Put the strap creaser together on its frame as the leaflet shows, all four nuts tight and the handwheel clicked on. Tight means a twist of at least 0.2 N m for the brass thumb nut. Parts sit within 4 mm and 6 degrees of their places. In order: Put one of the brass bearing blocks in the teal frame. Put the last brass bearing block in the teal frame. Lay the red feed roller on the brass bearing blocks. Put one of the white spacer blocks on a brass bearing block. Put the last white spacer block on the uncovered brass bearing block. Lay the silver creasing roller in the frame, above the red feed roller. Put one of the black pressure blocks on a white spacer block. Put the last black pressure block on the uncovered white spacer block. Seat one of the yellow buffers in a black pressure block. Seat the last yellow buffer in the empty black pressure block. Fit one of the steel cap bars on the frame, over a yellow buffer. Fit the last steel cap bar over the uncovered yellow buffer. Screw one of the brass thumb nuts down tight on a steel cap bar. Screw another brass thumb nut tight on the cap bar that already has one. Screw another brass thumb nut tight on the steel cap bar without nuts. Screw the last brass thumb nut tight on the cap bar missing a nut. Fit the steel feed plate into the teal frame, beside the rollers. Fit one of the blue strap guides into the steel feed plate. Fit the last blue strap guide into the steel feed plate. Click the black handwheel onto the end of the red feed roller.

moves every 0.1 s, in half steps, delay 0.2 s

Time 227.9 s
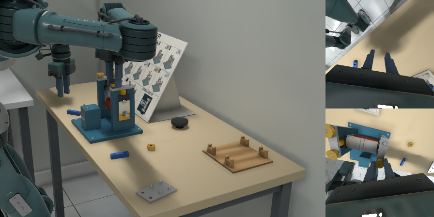C521 R463605572499600499566500425022e486555501 L409636641500600500538500592030e364557696

R500498500498618498500
R500498500498620498500
R500498500498622498500
R500498500498614498500
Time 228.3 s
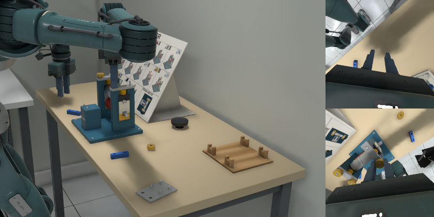C521 R463605572499600499484499401022e486555500 L409636641500600500538500592030e364557696

R500498500498572498500e501496506
hold
hold
hold
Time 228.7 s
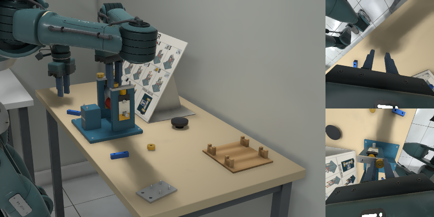C521 R463605572500600499435499424022e486556501 L409636641500600500538500592030e364557696

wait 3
R500496500
hold
R500496500500502500500
hold
R500496500500492500514
R500496500500450500510
R500498500500406500500
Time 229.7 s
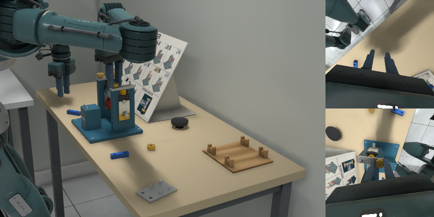C521 R463605572500600499435499424022e486556501 L409636641500600500538500592030e364557696

R500502500498384500500
R500502500498380502500
R500500500500382502500e500490500
R500500498500380502500
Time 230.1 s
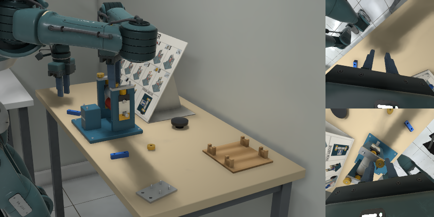C521 R463605572500600498498498400032e486555501 L409636641500600500538500592030e364557696

R500500500500380500500
R500500500500380500500
R500500500500380502500
R500500500500382502500
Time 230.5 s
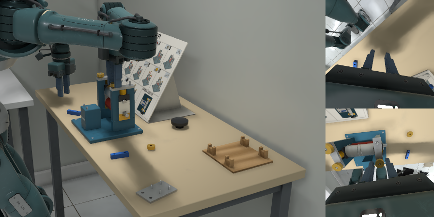C521 R463605572500600498568499426032e486554501 L409636641500600500538500592030e364557696

R500500500500380502500
R500500500500380502500e500492500
R500500500500378502500
R500500500500378500500
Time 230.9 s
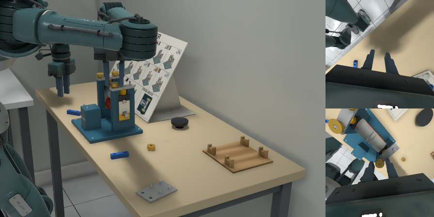C521 R463605572500600499600500505032e486554501 L409636641500600500538500592030e364557696

R500500500500378500500
R500500500500380502500
R500500500500380502500
R500500500500380502500
